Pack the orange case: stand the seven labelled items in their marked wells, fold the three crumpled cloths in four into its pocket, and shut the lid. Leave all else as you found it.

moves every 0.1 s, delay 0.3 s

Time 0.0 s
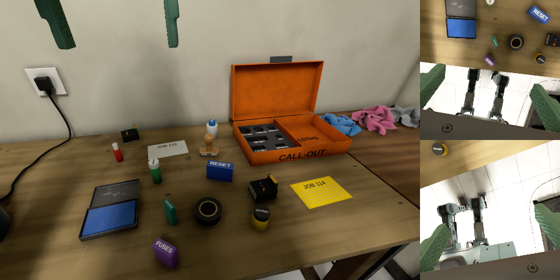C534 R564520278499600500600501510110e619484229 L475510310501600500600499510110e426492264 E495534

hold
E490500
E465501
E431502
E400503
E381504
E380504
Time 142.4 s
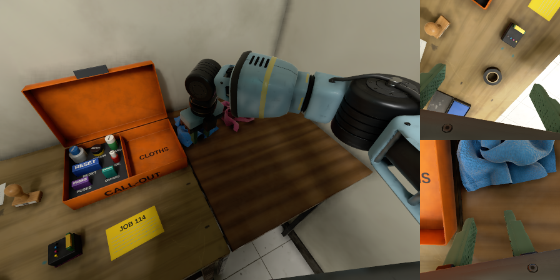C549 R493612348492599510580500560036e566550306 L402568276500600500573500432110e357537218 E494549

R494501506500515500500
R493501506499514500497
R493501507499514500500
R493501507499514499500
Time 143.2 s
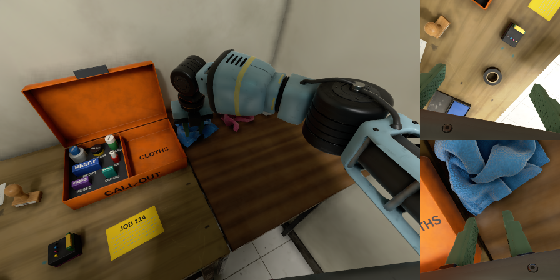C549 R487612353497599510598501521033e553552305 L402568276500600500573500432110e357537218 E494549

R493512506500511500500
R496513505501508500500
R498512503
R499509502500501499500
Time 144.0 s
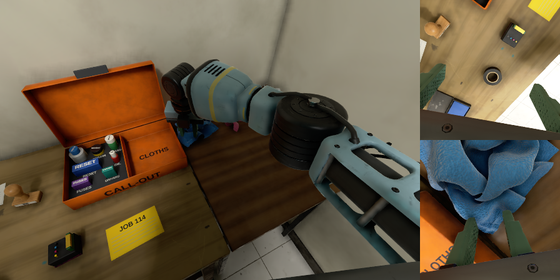C549 R482620358501600509600500492033e538556300 L402568276500600500573500432110e357537218 E494549

R500501500
R500503500
R499504500
R499504500
R500505500
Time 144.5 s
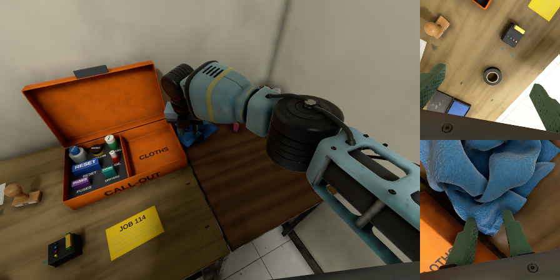C549 R482620358501600509600500492033e538556300 L402568276500600500573500432110e357537218 E494549

R501505500
R500504500
R500504500
R500505500
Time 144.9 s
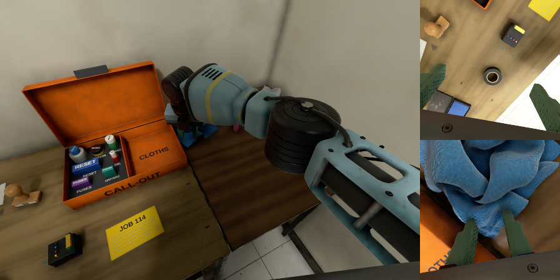C549 R482622358501600509600500492033e537557300 L402568276500600500573500432110e357537218 E494549

R500505500
R500504500
R500504500
R500505500
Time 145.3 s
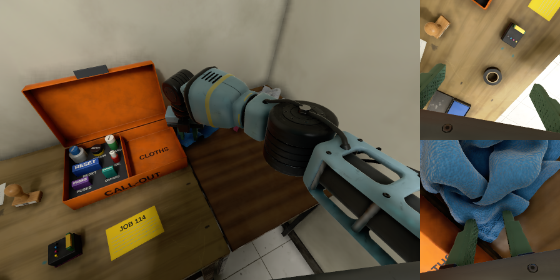C549 R482624358501600509600500492033e537558299 L402568276500600500573500432110e357537218 E494549

R500505500
R500504500
R500500500
hold
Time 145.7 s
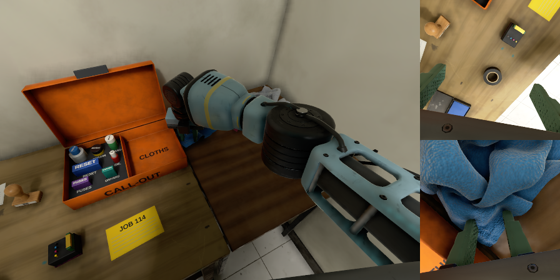C549 R482626358501600509600500492033e536559299 L402568276500600500573500432110e357537218 E494549

hold
hold
hold
hold
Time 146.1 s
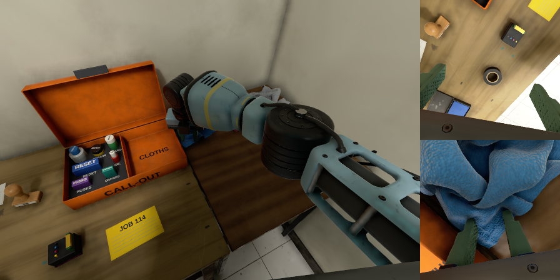C549 R482626358501600509600500492033e536560299 L402568276500600500573500432110e357537218 E494549

R500500500500500500493
R500501500
R500503500
R500503500
R500503500500500500494
hold
R501504500500500500493
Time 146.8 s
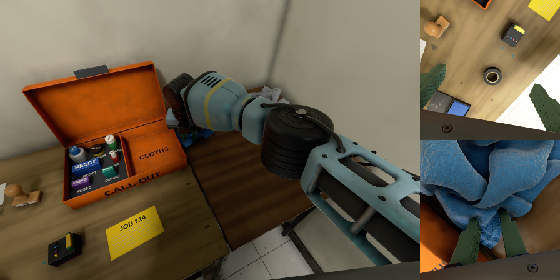C549 R482627358501600509600500492026e536560299 L402568276500600500573500432110e357537218 E494549

hold
R501504500500500500495
hold
R501504500500500500497
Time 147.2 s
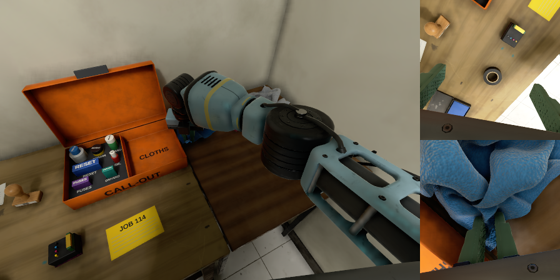C549 R482627358500600509600500492014e536560299 L402568276500600500573500432110e357537218 E494549

hold
R501504500500500499497
hold
hold
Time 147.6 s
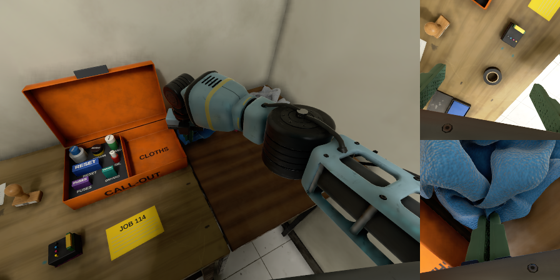C549 R482627358500600509600501492003e536560299 L402568276500600500573500432110e357537218 E494549

R501504500499500500504
hold
hold
hold
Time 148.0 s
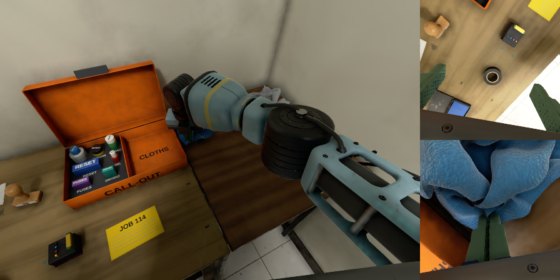C549 R482627358501600509600500493002e536560299 L402568276500600500573500432110e357537218 E494549

hold
R503495498500499500500
R506488494500497500500
R509480491500495500500
R512477486499494500500
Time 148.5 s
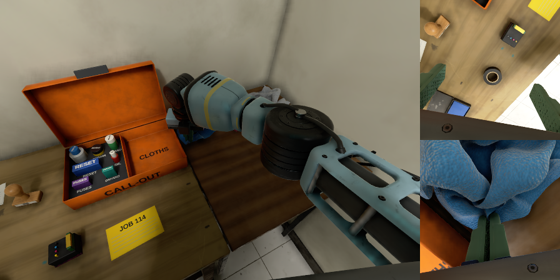C549 R482626358501600509600500493002e536560299 L402568276500600500573500432110e357537218 E494549

R514479481499493500500
R517485476498492500500
R519491474498491499500e538493504
R520495472498490499500
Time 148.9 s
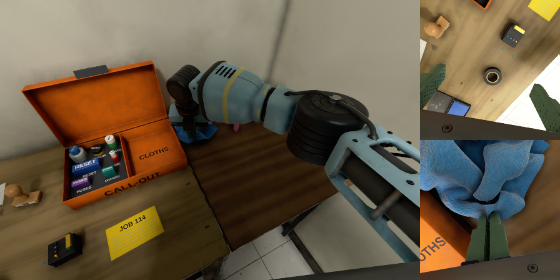C549 R487618353500600509600500500002e548556303 L402568276500600500573500432110e357537218 E494549

R520498471498490499500
R520499471498491500500
R520499471498491500500
R519498471498490499500
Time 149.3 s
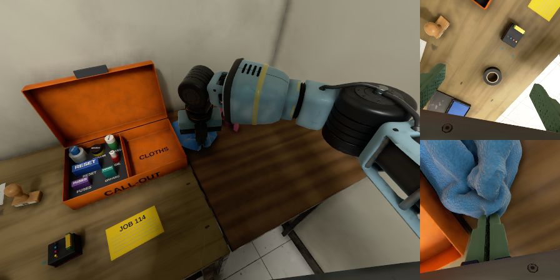C549 R495614342500600508599499514002e564554305 L402568275500600500573500432110e357537218 E494549

R519498471498490499500e525496497
R520498471497490499500
R520498472497490500500
R520498472498490500500
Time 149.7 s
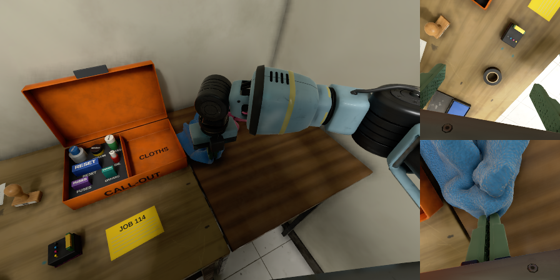C549 R504613329499600506596499528002e577554304 L402568275500600500573500432110e357537217 E494549

R521498473499490499500
R523498474499489499500
R526498478498487499500
R529499482498486500500
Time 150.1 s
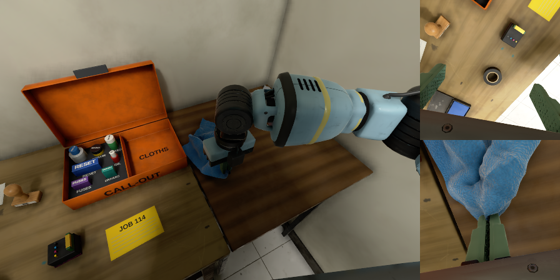C549 R513612317499600503591499543002e589553302 L402567275500600500573500432110e357537217 E494549

R531499488499486500500e531494486
R533499494499486499500
R533498500499487499500
R533500505499487499500
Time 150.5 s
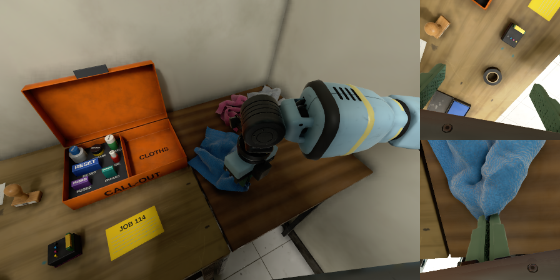C549 R525612308499600502581500559002e600553298 L402568275500600500573500432110e357537218 E494549

R533500510499488500500
R532500513500488500500
R531500514500488500500
R531500515500488499500
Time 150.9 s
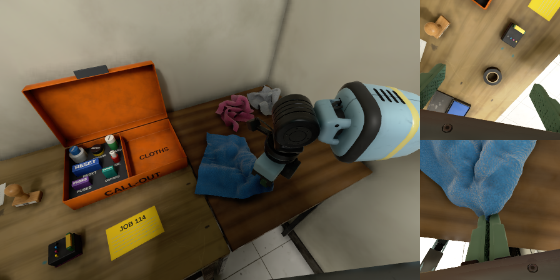C549 R539611309500600500567500574002e613551291 L402568276500600500573500432110e357537218 E494549

R531500515500487499500e517495485
R531500515501487500500e516494485
R531500515501488500500
R532500514500488500500
